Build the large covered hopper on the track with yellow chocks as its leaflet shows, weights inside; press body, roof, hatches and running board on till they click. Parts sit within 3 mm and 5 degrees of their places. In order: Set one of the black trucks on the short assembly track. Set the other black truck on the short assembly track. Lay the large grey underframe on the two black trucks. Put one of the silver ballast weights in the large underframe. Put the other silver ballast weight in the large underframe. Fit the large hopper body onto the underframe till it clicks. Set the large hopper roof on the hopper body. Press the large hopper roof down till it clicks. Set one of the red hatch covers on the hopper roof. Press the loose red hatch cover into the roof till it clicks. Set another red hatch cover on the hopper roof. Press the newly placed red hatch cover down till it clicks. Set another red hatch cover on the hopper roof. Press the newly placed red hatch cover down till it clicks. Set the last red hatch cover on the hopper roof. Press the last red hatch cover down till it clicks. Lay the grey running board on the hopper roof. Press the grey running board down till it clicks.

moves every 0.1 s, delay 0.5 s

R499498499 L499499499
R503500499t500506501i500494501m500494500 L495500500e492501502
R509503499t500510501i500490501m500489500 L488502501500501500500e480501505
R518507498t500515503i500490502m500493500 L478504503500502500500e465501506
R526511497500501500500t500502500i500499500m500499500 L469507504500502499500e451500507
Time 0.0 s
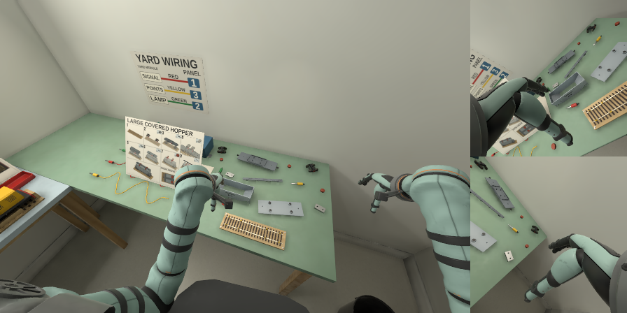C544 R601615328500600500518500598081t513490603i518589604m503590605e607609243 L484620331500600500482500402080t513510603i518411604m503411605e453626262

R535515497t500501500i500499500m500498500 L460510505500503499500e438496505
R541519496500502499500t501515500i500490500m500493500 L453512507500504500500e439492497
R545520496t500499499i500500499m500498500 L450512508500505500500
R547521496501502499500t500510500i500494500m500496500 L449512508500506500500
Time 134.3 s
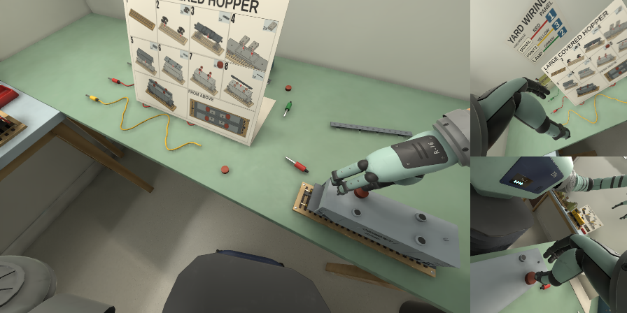C560 R544570277491600500400491495029t512518605i518560606m503560606e629543239 L407513326500600500473500404072t513503604i517418605m503418605e373519258

R496503550501509499500
R496506552501510499500
R496506552501511499500
R497506552501512499500
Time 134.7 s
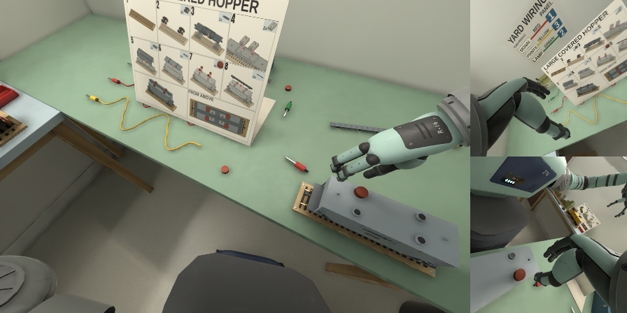C560 R544566285492600500400492500033t512516605i518562606m504562606e627543246 L407513326500600500473500404072t513503604i517418605m503418605e373519258

R497506553501512498500
R497507553501512498500
R496507553501512499500
R496507553502512499500
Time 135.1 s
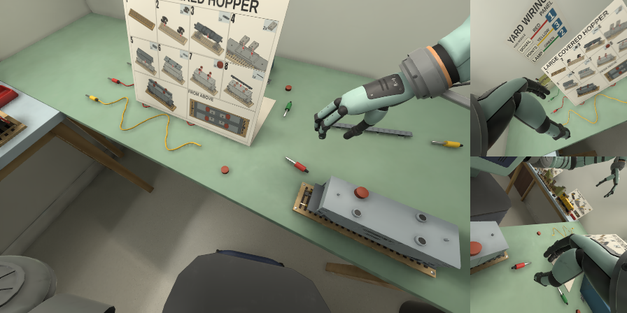C560 R542568305493600500401493512033t512516605i518562606m504562606e621546256 L407513326500600500473500404072t513503604i517418605m503418605e373519258

R497507552502512498500
R497508552501511498500
R497509552501511499500
R497512548501510499500
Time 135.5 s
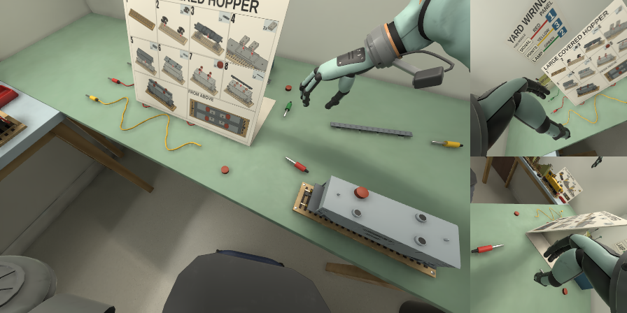C560 R540571331495600500405495531033t512516605i518562606m504562606e608548271 L407513326500600500473500404072t513503604i517418605m503418605e373519258

R497515542502509498500
R498517532502507498500
R500517523502505499500
R501515513502504499500
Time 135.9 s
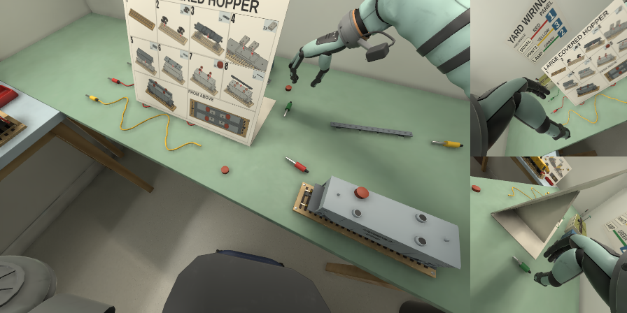C560 R538575352497600500410497544033t512516605i518562606m504562606e597548280 L407513326500600500473500404072t513503604i517418605m503418605e373519258

R501512505501503499500
R501506500
hold
hold
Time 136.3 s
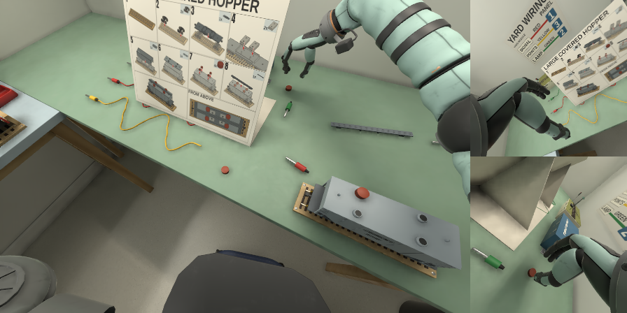C560 R537582369498600500416499554033t512516605i518562606m504562606e580548288 L407513326500600500473500404072t513503604i517418605m503418605e374519258

hold
hold
hold
R501498497
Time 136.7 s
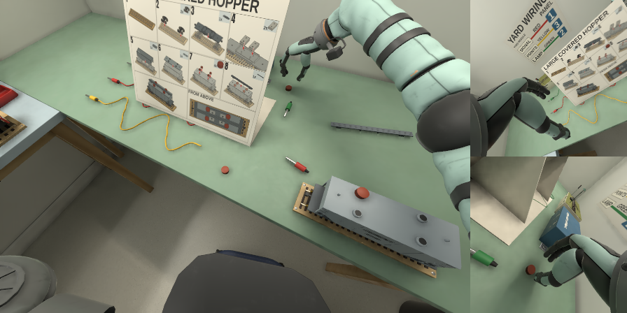C560 R537587372499600500418499557033t512516605i518562606m504562606e574549289 L407513326500600500473500404072t513503604i517418605m503418605e374519258

hold
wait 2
R500502497
R500507497
R500514497
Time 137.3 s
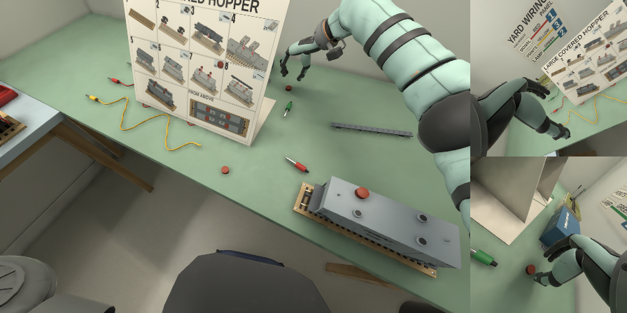C560 R537587372499600501418499557033t512516605i518562606m504562606e575549289 L407513326500600500473500404072t513503604i517418605m503418605e374519258

R500519497
R501516497
R501509497
R501504498
R501502498
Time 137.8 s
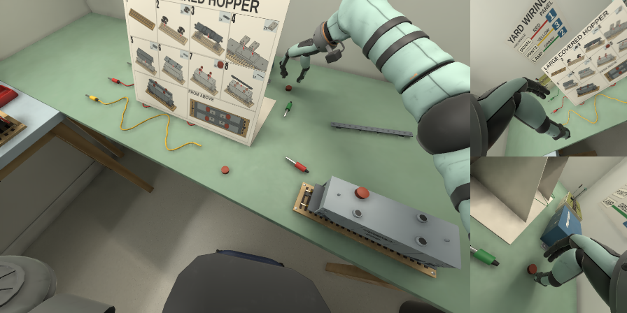C560 R537589371499600501418499557033t512516605i518562606m504562606e575550289 L407513326500600500473500404072t513503604i517418605m503418605e374519258

hold
Rt501500500
hold
hold
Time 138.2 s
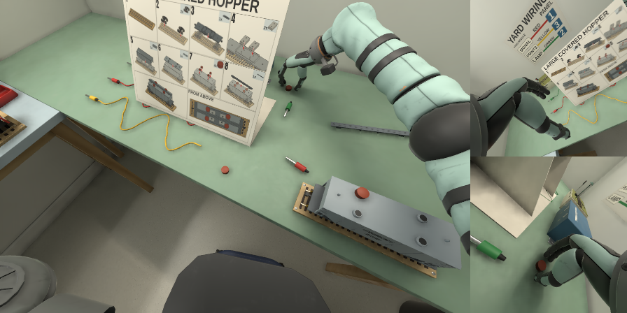C560 R537596371499600501418499557033t512516605i518562606m504562606e575554288 L407513326500600500473500404072t513503604i517418605m503418605e374519258

Rt501506500i500494500m500494500
hold
Ri500494500m500494500
Rt500505500i500493500m500494500
R500500498t500505500i500493500m500494500
Rt500505500i500493500m500494500
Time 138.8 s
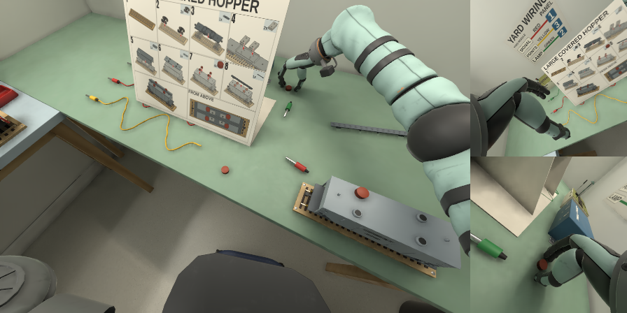C560 R537596371499600501418499557033t512516605i518562606m504562606e574554289 L407513326500600500473500404072t513503604i517418605m503418605e374519258

Rt500506499i500493499m500494499
Rt500502499i500498499m500494499
Rm500494499
Rt500505499i500496499m499500500
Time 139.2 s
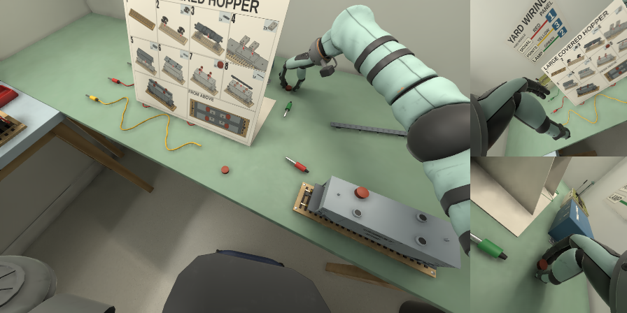C560 R537596371499600501418499557019t513522605i518553606m504553606e574554289 L407513326500600500473500404072t513503604i517418605m503418605e374519258

Rt501510498i499493498m500500499
Rt501512498i499492498m500500499
Ri499494498m500498499
hold
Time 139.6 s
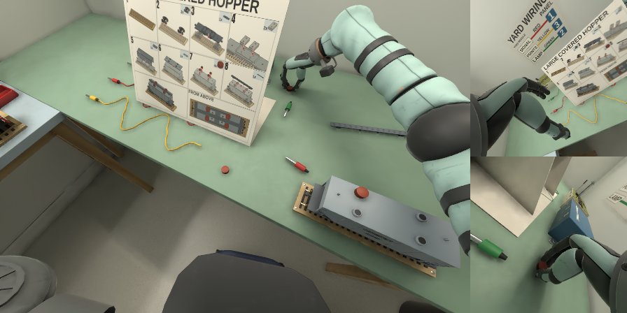C560 R537596371499600500418499557014t512522605i518550606m504548605e574554289 L407513326500600500473500404072t513503604i517418605m503418605e374519258

R500496498i500493498
R501490497
R501480494e508490499
R501471489501499500500
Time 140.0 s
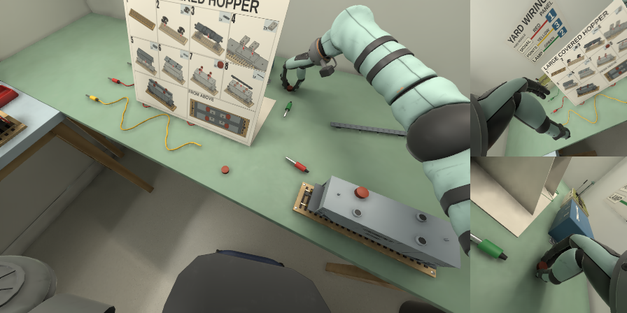C560 R537596371499600500418499557013t512523605i518549606m504548605e574555289 L407513326500600500473500404072t513503604i517418605m503418605e374519258

R502468478501497500500
R503470465500495501500
R504475456499493501500
R504481451499491500500
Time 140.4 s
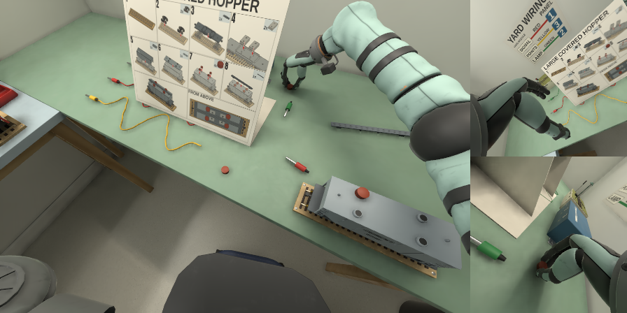C560 R537594371499600500418499557012t512524605i518549606m503548605e575554288 L407513326500600500473500404072t513503604i517418605m503418605e374519257

R504485449499490500500
R504488449499489501500
R503489449499488501500
R503490448499488501500
